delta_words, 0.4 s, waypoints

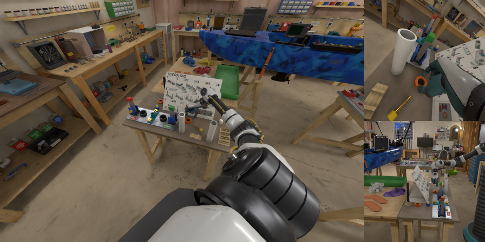R 60 604 608, -13 99 -11, -91 -8 41, 18, tips 15 24 124, 15 70 125, 7 43 74, -10 40 66, -21 39 59. Base. Head -41 47. Camera 1546, 0 73 68, 100 0 0

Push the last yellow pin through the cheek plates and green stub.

R right 25 near 20 tipaway 11 ccw 20 close 1t500499500i500500500m500500500r500500500l500500500 B500500500 E501500
